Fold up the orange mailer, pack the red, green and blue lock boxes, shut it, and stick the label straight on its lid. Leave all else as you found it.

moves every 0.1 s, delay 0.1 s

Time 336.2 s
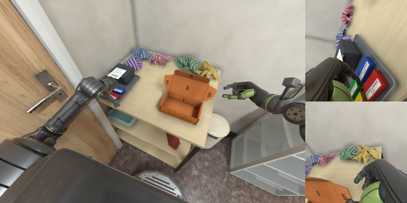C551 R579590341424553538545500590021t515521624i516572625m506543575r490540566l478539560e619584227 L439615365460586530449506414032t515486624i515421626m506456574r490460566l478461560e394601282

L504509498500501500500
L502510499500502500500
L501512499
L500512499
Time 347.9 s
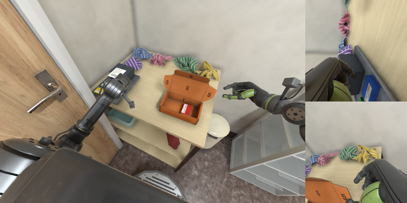C551 R578590341424553538545500590021t515521624i516572625m506543575r490540566l478539560e618584227 L452616374448574542443505418032t515486624i515421625m506456574r490459566l478461559e413612288

L499505502
L497509504500501500500
L495510504
L494511505
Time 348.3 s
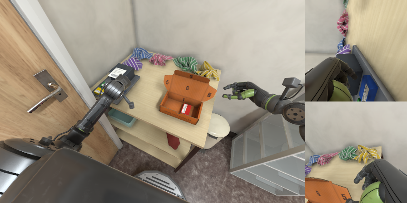C551 R578590341424553538545500590021t515521624i516572625m506543575r490540566l478539560e618584227 L451620376448574542442505419032t515486624i515421625m506456574r490459566l478461559e412612286

L493511505
L492508504
L494505503
L496502502
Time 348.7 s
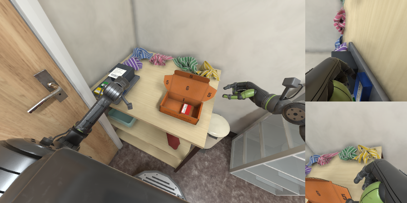C551 R578590341424553538545500590021t515521624i516572625m506543575r490540566l478539560e619584227 L448624378448574542442505419032t515486624i515421625m506456574r490459566l478461559e411612285

hold
hold
Lt500495500i500505500
Lt500498500i500502500
Lt501494500i501505500m500500499r500500499l501500499
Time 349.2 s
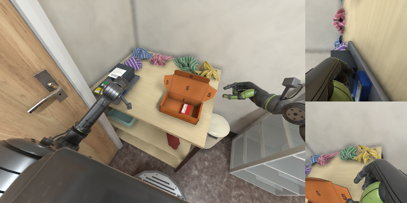C551 R578590341424553538545500590021t515521624i516572625m506543575r490540566l478539560e619584227 L448624378448574542442505419029t515484624i515423625m506456574r490459566l478461559e411612285

Li500505500m500500501r500501500l501500500
Lt500496500
Lt500499500i500501500
Lt501494499i501505499m500500498r500499498l500500499
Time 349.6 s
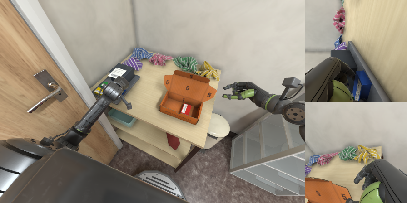C551 R578590341424553538545500590021t515521624i516572625m506543575r490540566l478539560e619584227 L448624378448574542442505419025t515482625i515426625m506457575r490460566l479461559e411612285

Lt501490498i501509498m500500497r500500497l500500497
Lm500500497r500500497
Lt500490499i500510499m500500497r500500497l501500497
Li501509499m500500497r500500497
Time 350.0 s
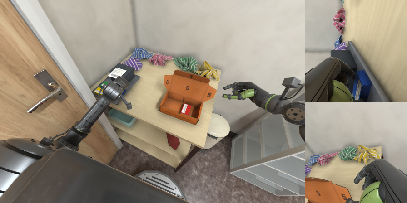C551 R578590341424553538545500590021t515521624i516572625m506543575r490540566l478539560e619584227 L448624378448574542442505419023t515480624i515427625m506457571r490460563l479461556e411612285

Lm500500497r500500497l501499498
Lt501490498m500500497r500500497l500500498
L500499499
L504491496m500500497r500499497l500500498
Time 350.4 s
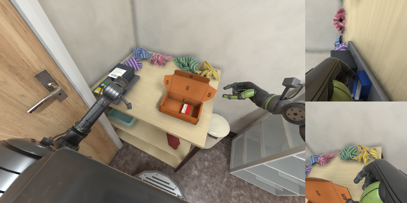C551 R578590341424553538545500590021t515521624i516572625m506543575r490540566l478539560e619584227 L448624378448574542442505419023t515480624i515427625m506456567r490460559l479460553e411612285

L510481492
L518472484m500500497
L525467476500501500500m500499498r500499499l500499499
L529472473500504500500
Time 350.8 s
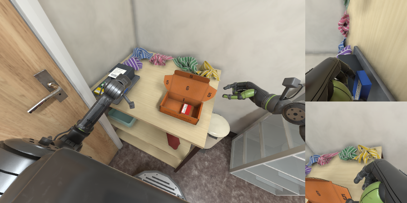C551 R578590341424553538545500590021t515521624i516572625m506543575r490540566l478539560e619584227 L455614372448574543441506419023t515480624i515427625m506456564r490459557l479460552e415613288

L530480475500509500500
L529486478500514500500m500499499r499499499l500499499
L528490481500517500500
L527492484499518500500
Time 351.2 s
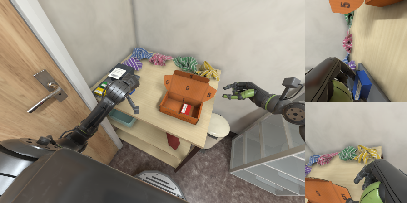C551 R578590341424553538545500590021t515521624i516572625m506543575r490540566l478539560e618584227 L468607362457574552427506432024t515480624i515427625m506455563r490458556l478458551e417613290

L528493485499518500500
L527494487500518500500
L526495488500519500500
L526495488500519499500
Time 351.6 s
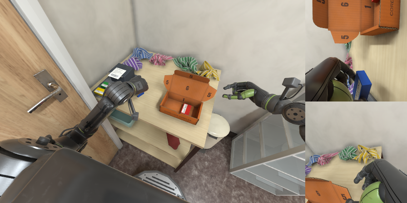C551 R578590341424553538545500590021t515521624i516572625m506543575r490540566l478539560e618584227 L481604357473574562411505455024t515480624i515427625m506455563r490458556l478458551e416612292

L526496488500518499500
L526497489500518500500
L526498489499519500500
L527499489499519499500
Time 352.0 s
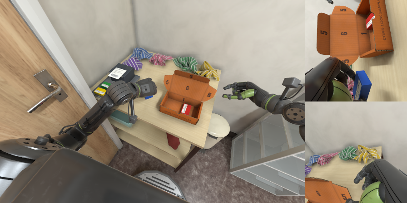C551 R578590341424553538545500590021t515521624i516572625m506543575r490540566l478539560e618584227 L494603352491574567402505482024t515480624i515427625m506455563r490458556l478458551e416610295

L528499490500518499500
L530500489500518499500
L531500490500518499500e512498510
L531500491500519500500e514498512
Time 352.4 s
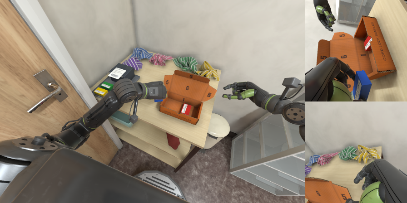C551 R578590341424553538545500590021t515521624i516572625m506543575r490540566l478539560e618584227 L508604347511574567401505510024t515480624i515427625m506455563r490458556l478458551e420609299

L530500493500519500500
L529501495499518499500
L527503497499517499500
L524511501500515499500
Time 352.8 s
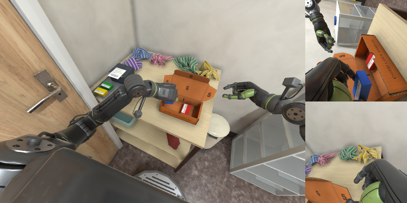C551 R578590341424553538545500590021t515521624i516572625m506543575r490540566l478539560e618583227 L522605344528574561407505537024t515480624i515427625m506455563r490458556l478458551e426606305

L521520504500511499500
L514534504500506500500
L506543503
L501536501
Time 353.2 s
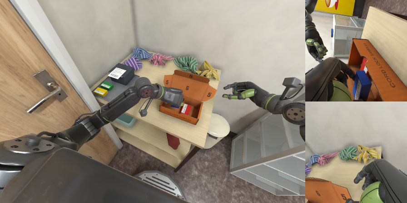C551 R578590341424553538545500590021t515521624i516572625m506543575r490540566l478539560e618583227 L529619346535574557412505547024t515480624i515427625m506455563r490458556l478458551e428609303

L499520500
L499508499
hold
hold
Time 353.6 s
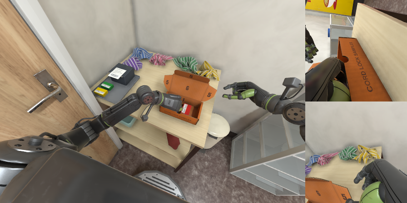C551 R578590341424553538545500590021t515521624i516572625m506543575r490540566l478539560e618583227 L529624346535574558412505547024t514480624i515427625m506455563r490458556l478458551e427610301

Lt502492499i501508499r500499500
Lt501497500i500503500
Lt500501500i500499500r500501500
Lt500503500i500497500r500501500
Lt500504500i500496500
hold
Li500497500
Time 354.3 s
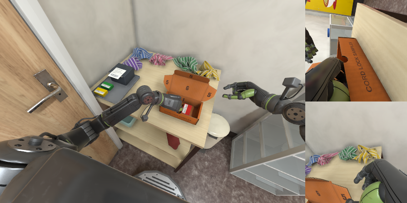C551 R578590341424553538545500590021t515521624i516572625m506543575r490540566l478539560e618584227 L529624346535574557412505547030t514484624i515423625m506455563r490458556l478458551e427610301

Lt500502500
L499498499t501502500
L498487499e502499501
L497473497i501501500
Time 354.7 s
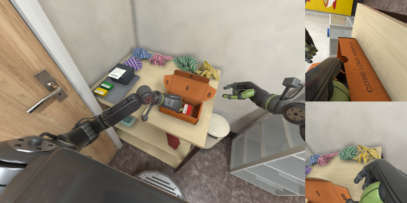C551 R578590341424553538545500590021t515521624i516572625m506543575r490540566l478539560e618583227 L529623346534574557412505547033t515486624i515421625m506455563r490458556l478458551e427610302

L493461494i500501500m500501504r500500503l500500502
L486456492t500504500i500495500m500501506r500501504l500501503
L482467492498494498500t500516500i500483500m500500506r500501507l501502506
L481484495496487496500m500500506l500501504
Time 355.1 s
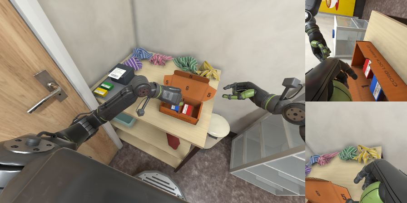C551 R578590341424553538545500590021t515521624i516572625m506543575r490540566l478539560e618584227 L524607343533574558410507543041t515492625i515414626m506456568r490459560l478460554e425606305

L482493498495484496500m500501505r500500504l500500502
L483495500495483496500m500501504r500500502l500500502e497510485
L483496501495482496500r500500502e499511484
L482496501496482496500r500500502e499510485
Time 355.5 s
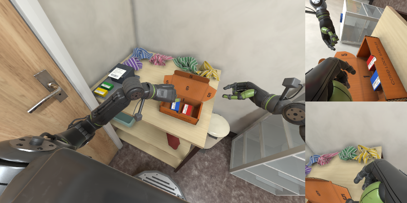C551 R578590341424553538545500590021t515521624i516572625m506543575r490540566l478539560e618584227 L516605344523577559403515518056t515502624i515405625m506457574r490460565l478460558e423610299

L482496502496483496500l501500501e499509486
L482497502495483496500
L482497503495483496500
L482497504496483496500l500501501
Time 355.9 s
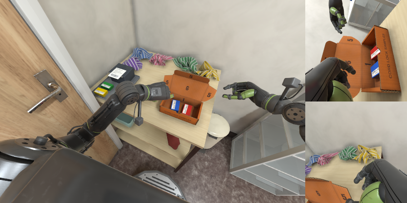C551 R578590341424553538545500590021t515521624i516572625m506543575r490540566l478539560e618584227 L508604345513581558403522490056t515502624i515405625m506457574r490460566l479460558e423614293

L482497505496483496500
L481497505495482496500
L481497505495482496500
L481497506495483496500
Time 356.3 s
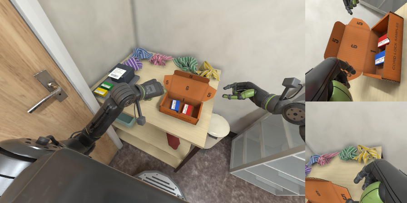C551 R578590341424553538545500590021t515521624i516572625m506543575r490540566l478539560e618584227 L500603348503584553411526463056t515502624i515405625m506457574r490460566l478461559e425616289

L480497506496483496500
L480498506496483496500
L480498507495483495500
L480498507495482496500e513505497
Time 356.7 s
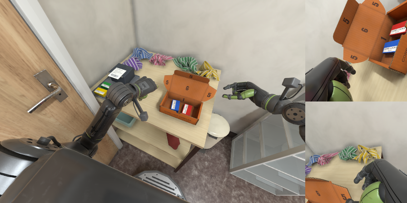C551 R578590341424553538545500590021t515521624i516572625m506543575r490540566l478539560e618584227 L491602351496588547425528440056t515502624i515405625m506457574r490460566l478461559e427618287

L480498507495482496500
L480497507496483496500
L480498508496483496500
L479498508495482496500
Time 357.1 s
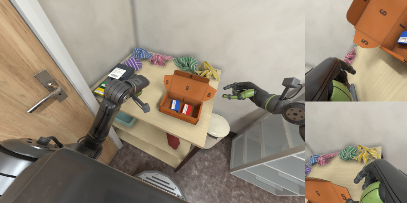C551 R578590341424553538545500590021t515521624i516572625m506543575r490540566l478539560e618584227 L482602354490592538446527420056t515502624i515405625m506457574r490460566l478461559e432619286

L479498507495483496500
L479498507496483496500
L479499507497482495500
L479499506499482494500
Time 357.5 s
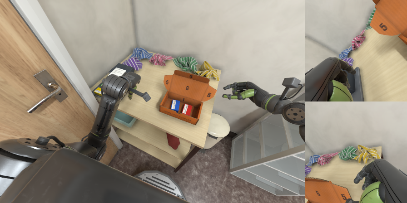C551 R578590341424553538545500590021t515521624i516572625m506543575r490540566l478539560e618584227 L473602357488595529471524407056t515502624i515405625m506457574r490460566l478461559e436619288

L479500506500483494500
L479500506501483494500
L479500506501483494500
L479500505500483494500
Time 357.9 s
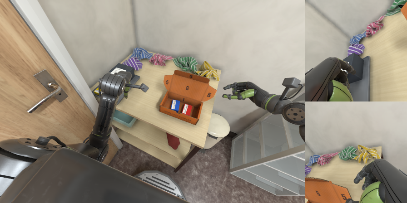C551 R578590341424553538545500590021t515521624i516572625m506543575r490540566l478539560e618584227 L464602360490596526499526403056t515502624i515405625m506457574r490460566l478461559e438620286

L478501506500482494500
L479501506501482494500e500500502
L479501506501483494500e498499503
L478501507500483493500e496497505
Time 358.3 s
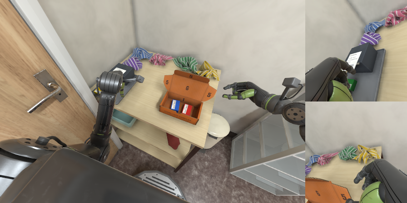C551 R578590341424553538545500590021t515521624i516572625m506543575r490540566l478539560e618584227 L455603363493597524527525407056t515502624i515405625m506457574r490460566l478461559e439620287

L477502508500483493500e497497505
L476502508501482494500e501498505
L477503508500482494500
L477503509500483494500
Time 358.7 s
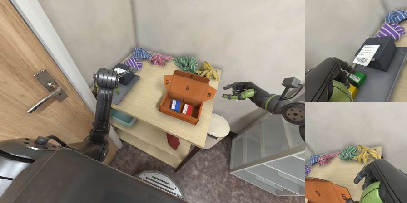C551 R578590341424553538545500590021t515521624i516572625m506543575r490540566l478539560e618584227 L446605367497597522553520418056t515502624i515405625m506457574r490460566l478461559e440619289

L476503511501483494500
L475504512500483494500
L474505514498483495500
L473507517496483497500
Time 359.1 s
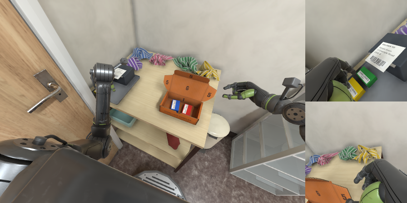C551 R578590341424553538545500590021t515521624i516572625m506543575r490540566l478539560e618584227 L435607373500598520574514434056t515502624i515405625m506457574r490460566l478461559e442617294

L473510522494483499500
L474514526493483500500
L478513524494486501500
L484510517495491501500
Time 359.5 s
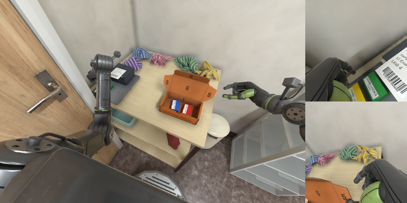C551 R578590341424553538545500590021t515521624i516572625m506543575r490540566l478539560e618583227 L425613383497599510588508453056t515502624i515405625m506457574r490460566l478461559e443611304

L491504508498495500500
L497500502500498500500
hold
L500499499
